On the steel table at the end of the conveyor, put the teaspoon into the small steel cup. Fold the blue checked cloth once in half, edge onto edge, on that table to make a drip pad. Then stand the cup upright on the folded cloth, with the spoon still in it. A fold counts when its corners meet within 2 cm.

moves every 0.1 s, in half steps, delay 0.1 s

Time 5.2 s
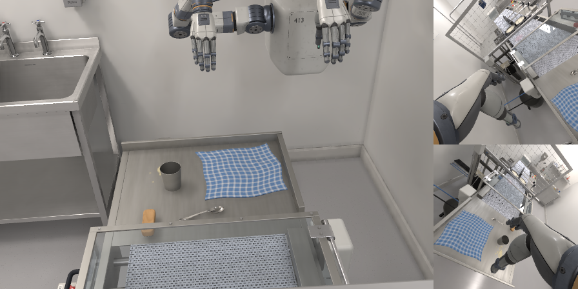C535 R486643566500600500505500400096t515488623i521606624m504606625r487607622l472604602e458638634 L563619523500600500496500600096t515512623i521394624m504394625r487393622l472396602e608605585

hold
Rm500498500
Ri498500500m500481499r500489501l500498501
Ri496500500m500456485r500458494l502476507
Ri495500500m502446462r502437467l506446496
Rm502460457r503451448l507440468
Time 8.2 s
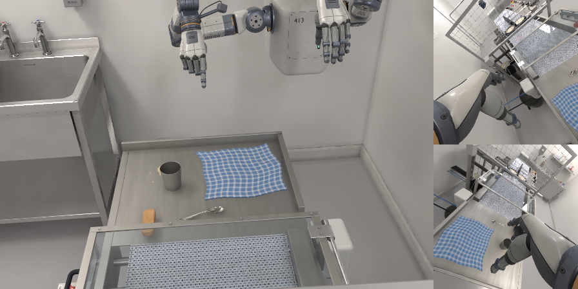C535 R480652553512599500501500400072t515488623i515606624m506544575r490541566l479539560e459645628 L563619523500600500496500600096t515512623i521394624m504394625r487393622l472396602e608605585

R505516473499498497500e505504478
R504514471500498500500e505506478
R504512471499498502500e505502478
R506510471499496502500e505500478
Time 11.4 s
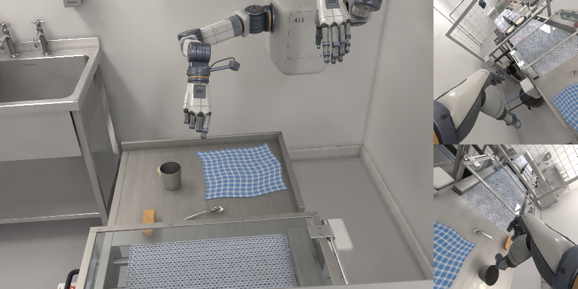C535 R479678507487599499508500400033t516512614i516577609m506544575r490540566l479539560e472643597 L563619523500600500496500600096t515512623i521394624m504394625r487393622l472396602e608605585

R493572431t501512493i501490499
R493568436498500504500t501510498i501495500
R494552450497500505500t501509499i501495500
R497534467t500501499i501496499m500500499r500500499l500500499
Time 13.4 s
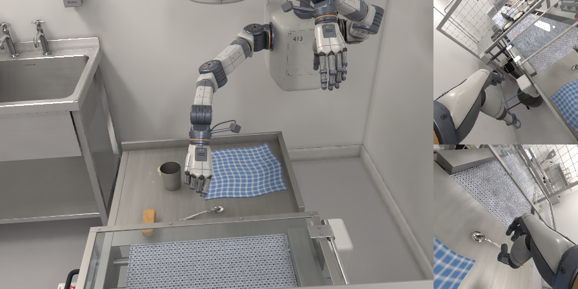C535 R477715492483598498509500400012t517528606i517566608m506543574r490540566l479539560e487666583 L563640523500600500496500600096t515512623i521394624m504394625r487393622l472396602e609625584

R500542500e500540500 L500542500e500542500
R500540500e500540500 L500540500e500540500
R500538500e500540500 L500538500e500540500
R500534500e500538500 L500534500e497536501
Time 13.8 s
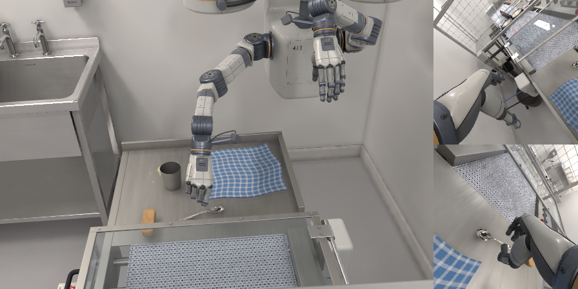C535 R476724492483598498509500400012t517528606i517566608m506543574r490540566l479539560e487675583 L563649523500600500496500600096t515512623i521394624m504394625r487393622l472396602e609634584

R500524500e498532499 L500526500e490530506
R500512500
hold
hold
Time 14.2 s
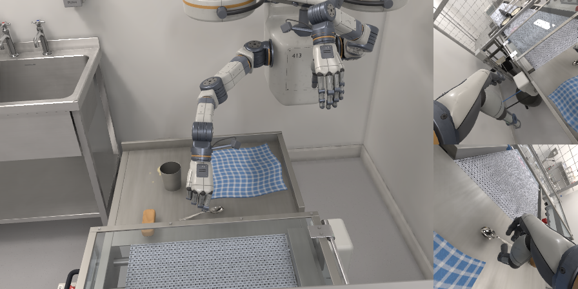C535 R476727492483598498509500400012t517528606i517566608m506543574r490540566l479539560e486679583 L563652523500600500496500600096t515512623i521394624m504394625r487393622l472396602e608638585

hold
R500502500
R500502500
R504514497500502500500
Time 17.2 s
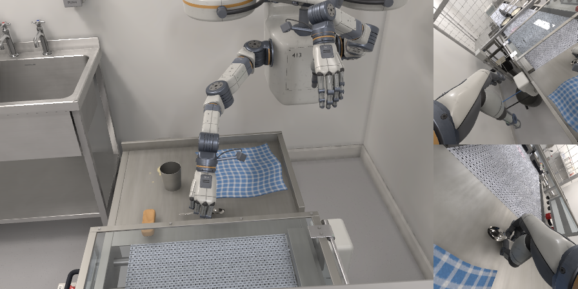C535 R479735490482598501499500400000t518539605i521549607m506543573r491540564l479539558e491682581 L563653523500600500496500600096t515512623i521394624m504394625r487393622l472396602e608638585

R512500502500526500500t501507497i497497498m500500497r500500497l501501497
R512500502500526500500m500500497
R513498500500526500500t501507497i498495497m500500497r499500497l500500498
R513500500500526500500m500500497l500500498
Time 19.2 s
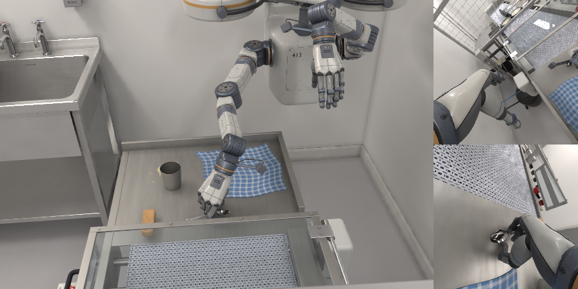C535 R485736491484598508454500411011t517529607i518566608m506543574r490540565l478540557e499682577 L563653523500600500496500600096t515512623i521394624m504394625r487393622l472396602e608638585

R500498500t500499500l501500502
R500484500l501499502
R497468501497500496500
R490470506494500490500
R480484512491500482500
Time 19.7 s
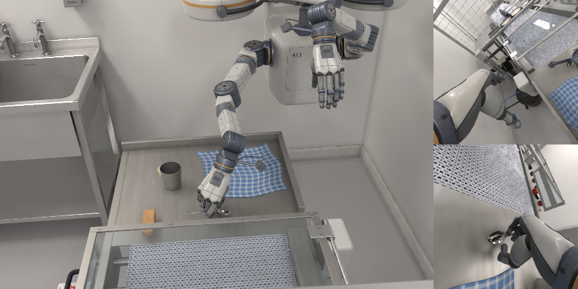C535 R485731491486599507454500411011t517528606i518566608m506543574r490540566l479539559e495680578 L563653523500600500496500600096t515512623i521394624m504394625r487393622l472396602e608638585

R473492513488500476500
R470496514485500472500
R472496515487500473500e451500533
R475496514488500476500e459502531
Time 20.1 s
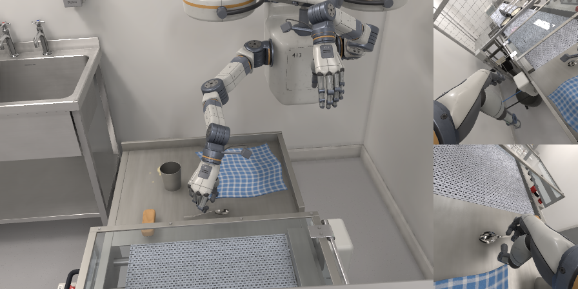C535 R480730494505600497454500411011t517528606i518566608m506543574r490540566l479539559e483682586 L563653523500600500496500600096t515512623i521394624m504394625r487393622l472396602e608638585

R479498510491500482500e474504525
R487500507495500488500
R494498503497500494500
hold
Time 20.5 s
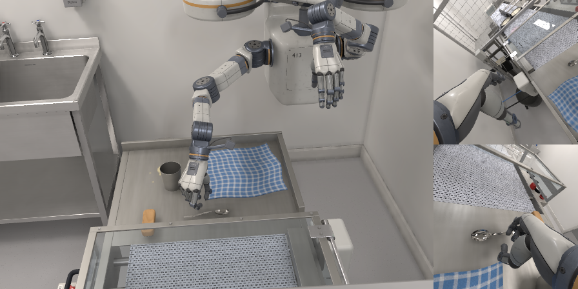C535 R477729495516598492454500411011t517528606i518566608m506543574r490540566l479539559e479682589 L563652523500600500496500600096t515512623i521394624m504394625r487393622l472396602e608638585

hold
hold
R498502495500496504500
R498504490498490508500
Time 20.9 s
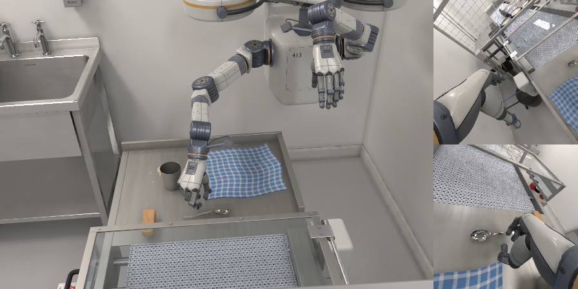C535 R476729495516598491455499411011t517528606i518566608m506543574r490540566l479539559e479682589 L563653523500600500496500600096t515512623i521394624m504394625r487393622l472396602e608638585

R498504486497484510500
R498504483496480512500
R498504481496480512500
R498504483496480512500
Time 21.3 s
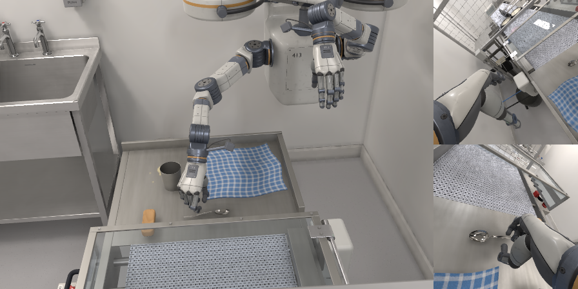C535 R475730492509599491468494405011t517528606i518566608m506543574r490540566l479539559e482683587 L563653523500600500496500600096t515512623i521394624m504394625r487393622l472396602e608638585

R498506483494482511500
R497512485494484511500
R497522492
R499526497
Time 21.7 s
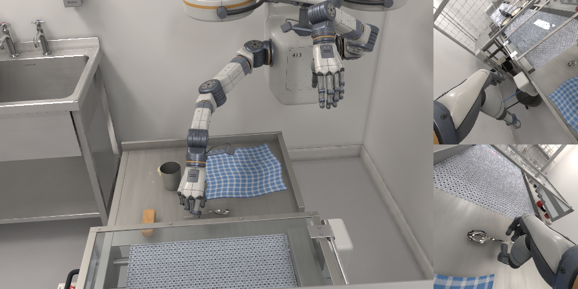C535 R475733489503599489479490403011t517528606i518566608m506543574r490540566l479539559e486684584 L563653523500600500496500600096t515512623i521394624m504394625r487393622l472396602e608638585

R500524500500500500500
R500518500
hold
hold
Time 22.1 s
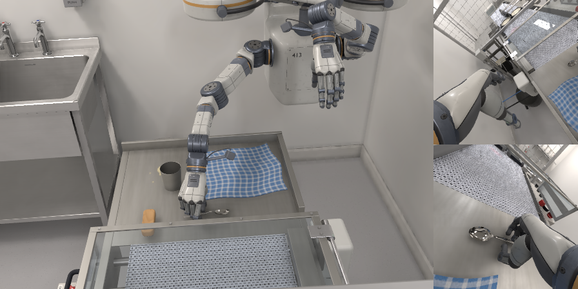C535 R475736489503599488479489403011t517528606i518566608m506543574r490540566l479539559e487685584 L563652523500600500496500600096t515512623i521394624m504394625r487393622l472396602e608638585

hold
Rt500504501i500495500
hold
Ri501495500
Rt501502500i501495500
Ri501495500
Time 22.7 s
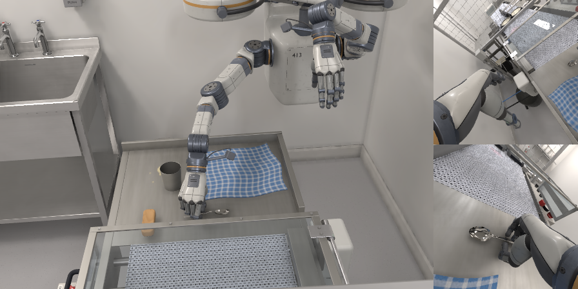C535 R475736489503599488479489403005t517532606i518561608m506543574r490540566l479539559e487685584 L563653523500600500496500600096t515512623i521394624m504394625r487393622l472396602e608638585

R500506500t500502501i500495500
Rt500503501i500495500
Rt500503501i500495500
Rt500500501i500499500
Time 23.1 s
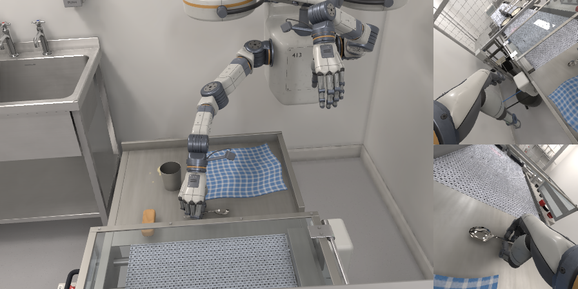C535 R475736489503599488479489403000t517535606i519555608m506543574r490540566l479539559e487685584 L563652523500600500496500600096t515512623i521394624m504394625r487393622l472396602e608638585

Rt501501499i501497498m500500499r500500499
Rt501504498i501495496m500500497r500500497l500500498
Rt501506497i501493495l501500497
R500500500i501494496m500500497r500500497
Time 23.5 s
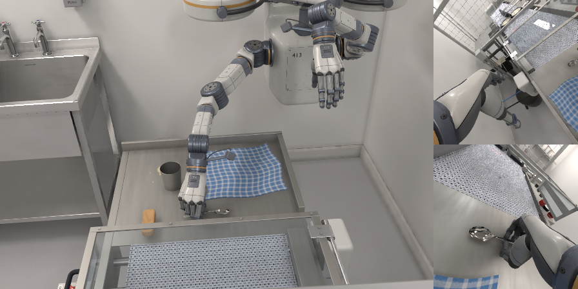C535 R475736489503599488479489403000t518536605i519553607m506543572r490540564l479539558e487685584 L563653523500600500496500600096t515512623i521394624m504394625r487393622l472396602e608638585

R500492500t501507497i501494497m500500497r500500497l501501498
R500484500i501496499m500500497r500500497l500500498
R499482502m500500497r500500497l500500498
R496476503502500505500t501505498i501495498m500500497r500500497l500500498
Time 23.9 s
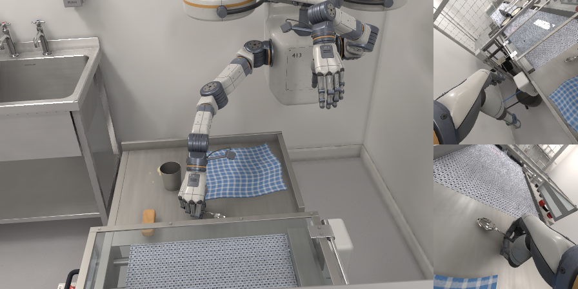C535 R475734489503599489479490403000t518539604i520550606m507543568r490540561l479540555e486684585 L563653523500600500496500600096t515512623i521394624m504394625r487393622l472396602e608638585

R491468509503500511500t500506498m500500497l500501498
R485456517507500517500i500495498m500500497r500501497l500501498
R478444525510502525500t500507497i499494497l500501498
R473436531511502531500t501507497m500501498
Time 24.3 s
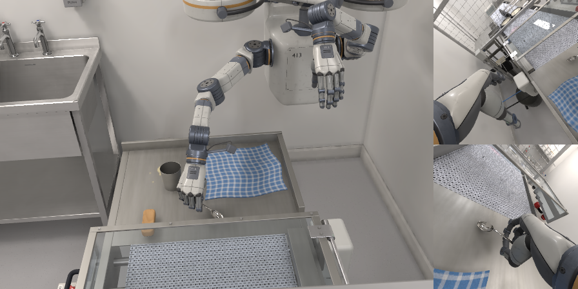C535 R472726491493599492480491402000t517539605i522549607m507543565r490540558l479541552e482680587 L563653523500600500496500600096t515512623i521394624m504394625r487393622l472396602e608638585

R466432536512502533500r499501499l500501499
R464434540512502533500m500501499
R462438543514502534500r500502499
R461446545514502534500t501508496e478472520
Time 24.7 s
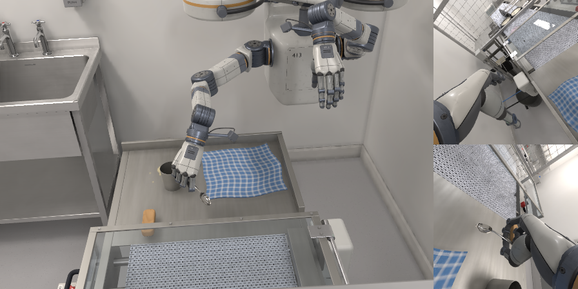C535 R463711500468595501480494402000t517539606i523549607m507545563r490541556l478542551e477674591 L563653523500600500496500600096t515512623i521394624m504394625r487393622l472396602e608638585

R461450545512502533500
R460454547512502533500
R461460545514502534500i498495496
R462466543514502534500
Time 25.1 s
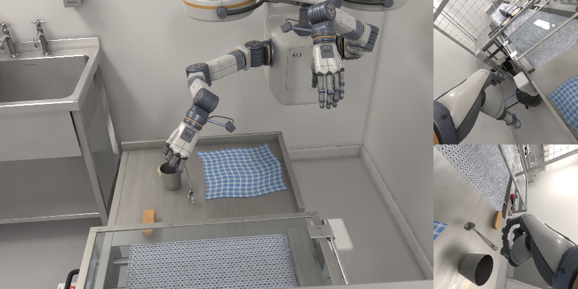C535 R454700510445583510480498402000t517540605i523549607m507545563r490543556l478542551e472670596 L563653523500600500496500600096t515512623i521394624m504394625r487393622l472396602e608638585

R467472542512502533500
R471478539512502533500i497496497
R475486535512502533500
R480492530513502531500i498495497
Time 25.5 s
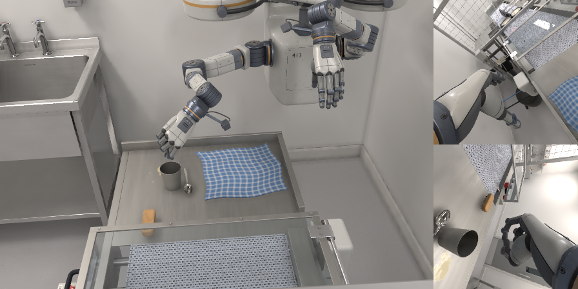C535 R446694520426565517479502402000t516541605i522549607m507545563r490543556l478542551e469669600 L563653523500600500496500600096t515512623i521394624m504394625r487393622l472396602e608638585

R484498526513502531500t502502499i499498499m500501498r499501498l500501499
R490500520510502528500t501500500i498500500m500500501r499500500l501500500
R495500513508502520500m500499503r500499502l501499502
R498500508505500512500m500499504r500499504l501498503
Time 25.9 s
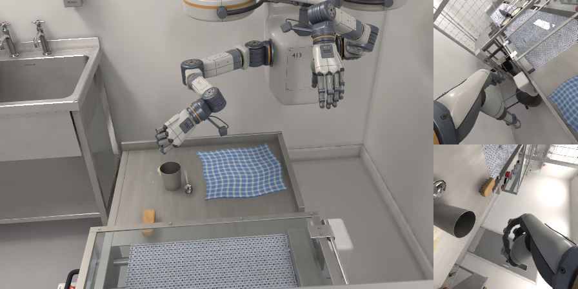C535 R442692525414545523477505403000t517540606i521551608m507545563r490543555l478542551e468670601 L563653523500600500496500600096t515512623i521394624m504394625r487393622l472396602e608638585

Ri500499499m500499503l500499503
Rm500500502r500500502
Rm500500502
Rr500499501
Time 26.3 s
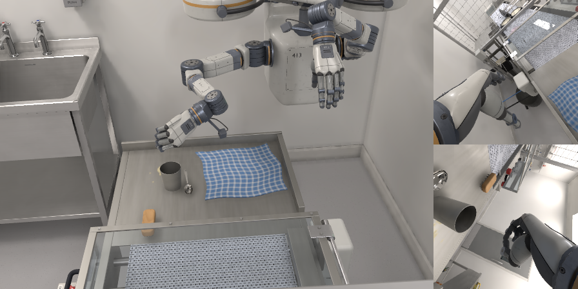C535 R442692526412542524477506403000t517539606i520551608m507544567r490542559l478541554e468671602 L563653523500600500496500600096t515512623i521394624m504394625r487393622l472396602e608638585

R500502500496504498500t500500499i500500499r500499501l501499501
R504504502492508494500t500495501i499506500m500500503r500500502l501499502
R506508505487514491500t500490501i499513501m500500505r500500504l501499504
R509510509481520488500t500489501i498514501m500500506l500499504
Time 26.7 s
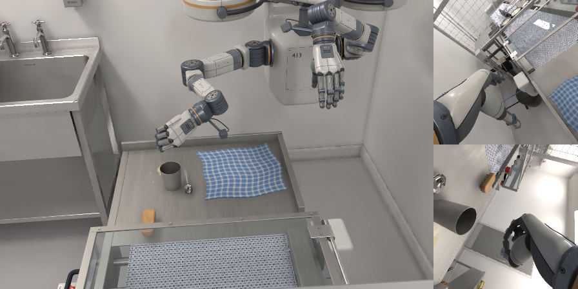C535 R443693526415547526471501404001t517535606i519557608m507544571r490541562l479539556e469671601 L563653523500600500496500600096t515512623i521394624m504394625r487393622l472396602e608638585

R511510510477522484500
R511510510475524483500r500500502e501498494
R511510510477524484500t501500500i499500500e503498495
R511512513477524484500e502502496
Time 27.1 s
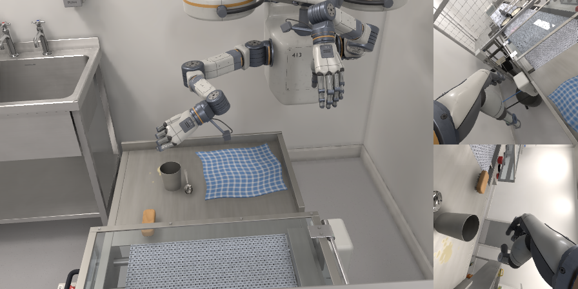C535 R446696529427561530454489412012t517528607i518566608m506544574r490541565l478539559e469671600 L563653523500600500496500600096t515512623i521394624m504394625r487393622l472396602e608638585

R511512513475526483500r500499501e501502498
R510510512476526485500
R510512512476524485500
R510512512477524484500
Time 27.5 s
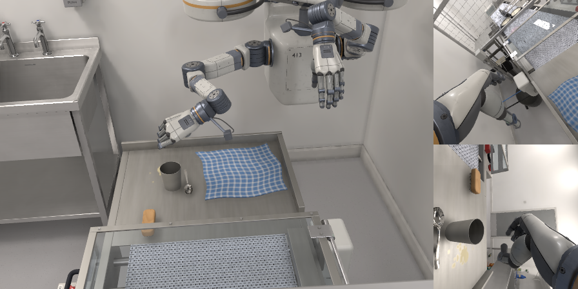C535 R449699532441575530437480425012t518528606i517566608m507544574r490540566l478539559e469672600 L563653523500600500496500600096t515512623i521394624m504394625r487393622l472396602e608638585

R509512514475524483500
R511512514477524484500
R511512514477524484500
R510512512477524484500
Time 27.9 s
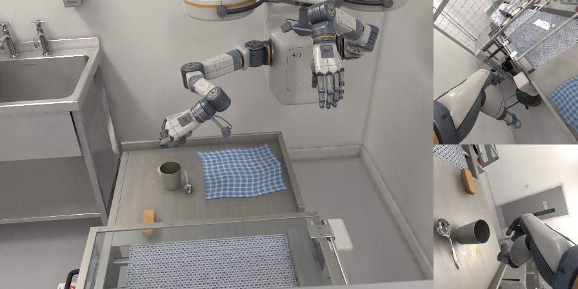C535 R452702534457587524422478442011t518528606i517566608m507544574r490540566l478539559e468673601 L563653523500600500496500600096t515512623i521394624m504394625r487393622l472396602e608638585

R509512514475524483500
R511512514477524484500
R511514514477524484500
R511514514476524485500
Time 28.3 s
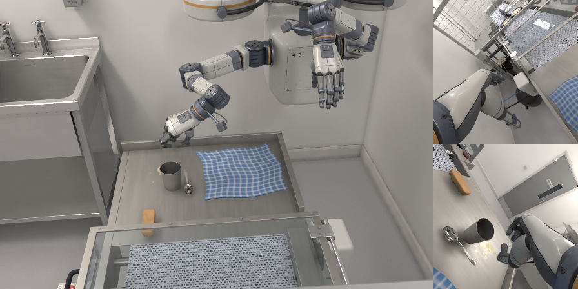C535 R454705537472595514410479462011t518528606i517566608m507544574r490540566l478539559e467674604 L563653523500600500496500600096t515512623i521394624m504394625r487393622l472396602e608638585

R511514514476526485500
R511512514475524483500
R508512515475524483500
R511514514477524484500
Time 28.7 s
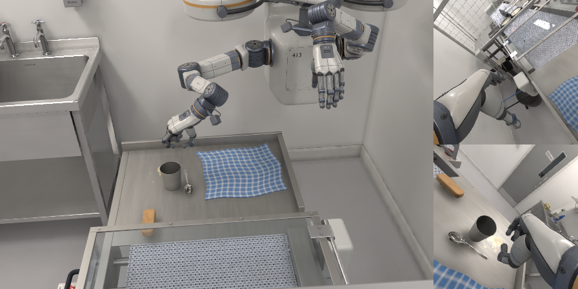C535 R457709540486599499402486483011t518528606i517566608m507544574r490540566l478539559e465676608 L563653523500600500496500600096t515512623i521394624m504394625r487393622l472396602e608638585

R511518514477524484500
R511522514477524484500
R507538508481522485500
R504564502485516490500
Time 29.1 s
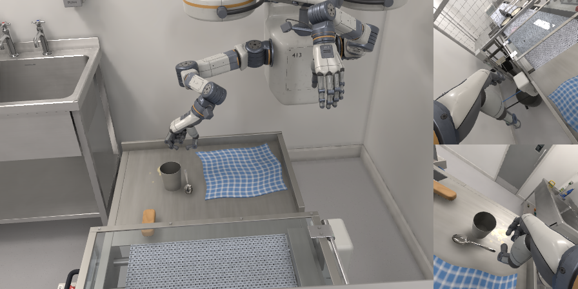C535 R460714542496599484400497502011t518528606i517566608m507544574r490540566l478539559e463677613 L563653523500600500496500600096t515512623i521394624m504394625r487393622l472396602e608638585

R499574497490510493500
R497560496
R497536496
R499516497
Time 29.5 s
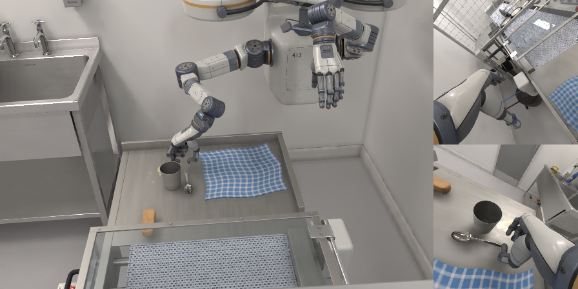C535 R460727541499598480400500507011t518528606i517566608m507544574r490540566l478539559e462679614 L563653523500600500496500600096t515512623i521394624m504394625r487393622l472396602e608638585

hold
hold
R504512488e505496487
R508524480e510502476
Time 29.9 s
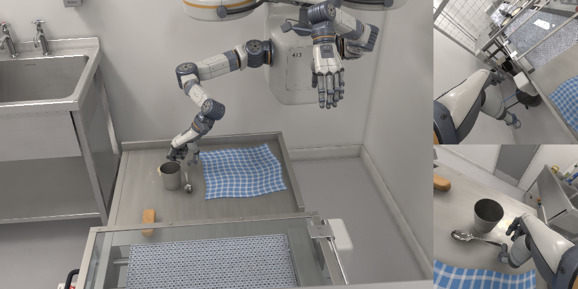C535 R460728541499598480400500507011t518528606i517566608m507544574r490540566l478539559e463680614 L563653523500600500496500600096t515512623i521394624m504394625r487393622l472396602e608638585

R510528476e512514477
R507530477499502502500
R506522485
R503516495
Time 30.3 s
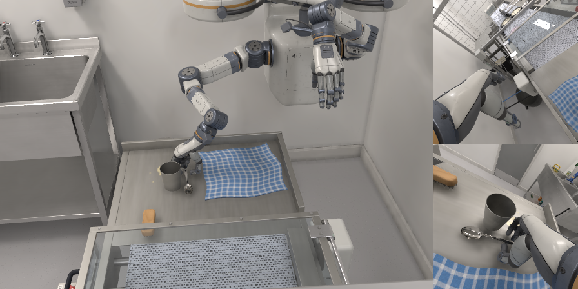C535 R462734536498598480400500508011t518528606i517566608m507544574r490540566l478539559e465682608 L563653523500600500496500600096t515512623i521394624m504394625r487393622l472396602e608638585

R500514500
R500514500
hold
R500506500
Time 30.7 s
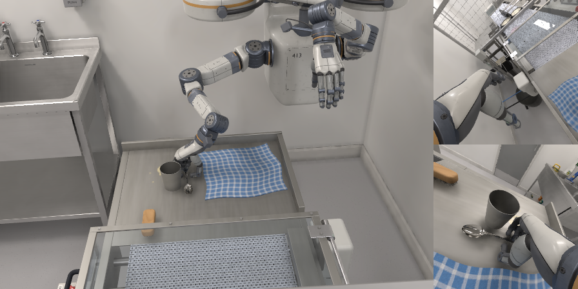C535 R462736536498598479400499508011t518528606i517565608m507544574r490540566l478539559e466683608 L563652523500600500496500600096t515512623i521394624m504394625r487393622l472396602e608638585

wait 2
Rt500504500i501495500
hold
Ri501495500
Rt500502500i500495500
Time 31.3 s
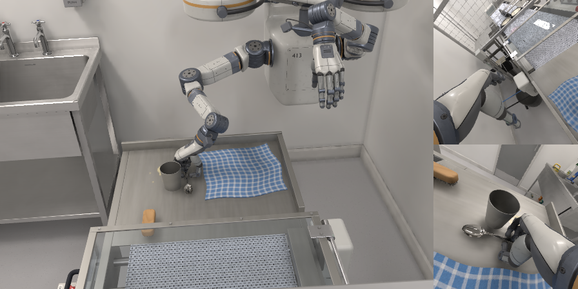C535 R462736536498598479400500508006t518532606i518561608m507544574r490540566l478539559e466683608 L563653523500600500496500600096t515512623i521394624m504394625r487393622l472396602e608638585

Rt500502501
Rt499498501i500495501
Rt500497501i501496501
Ri501495500
